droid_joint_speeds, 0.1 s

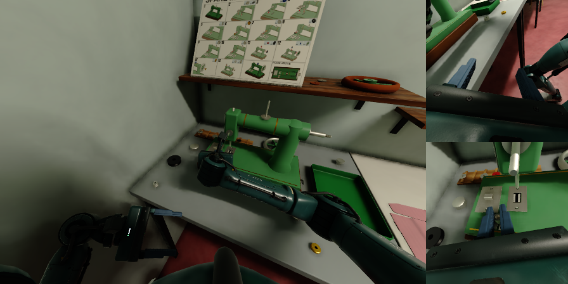R joints 54 9 -72 101 -6 -93 -106, 547 16 881, 88 -6 -46, -7 -100 0, 12. L joints -21 13 14 134 -92 91 -94, 272 121 833, 15 -93 -33, -88 2 -47, 76. Torso joints 310. Base. Head 4 36. Camera 116 6 1253, 80 6 -59, 7 -100 0

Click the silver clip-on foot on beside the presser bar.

[-0.01, 0.00, -0.01, -0.01, -0.01, 0.01, 0.01, 1.00, 0.01, 0.00, 0.00, -0.01, 0.00, 0.00, 0.00, 0.31, 0.000, 0.000, 0.000, 0.00, 0.00, 0.00]
